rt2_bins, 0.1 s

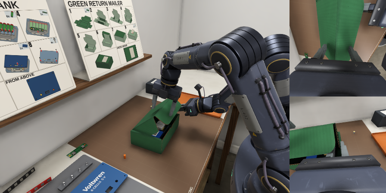R 499 -95 110, 93 4 -37, 3 -100 -5, 18. L 500 37 171, 16 1 -99, -98 -6 -16, 72. Base. Camera 192 696 593, 46 -77 -45, -86 -52 0

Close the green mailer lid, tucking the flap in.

0 122 116 134 130 128 128 214 128 128 123 128 128 129 87 128 128 128
